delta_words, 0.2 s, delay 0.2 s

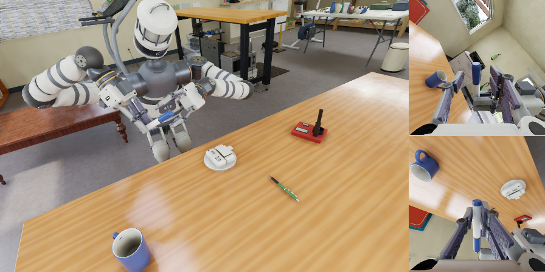R -213 325 521, 50 83 -24, 30 9 95, 15. L -132 289 518, -47 -6 -88, -45 -84 30, 54. Camera 1360, -6 59 81, 99 10 0

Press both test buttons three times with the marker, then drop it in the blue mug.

R up 2 near 2 ccw 1 tipleft 2 close 15 L right 33 up 10 away 74
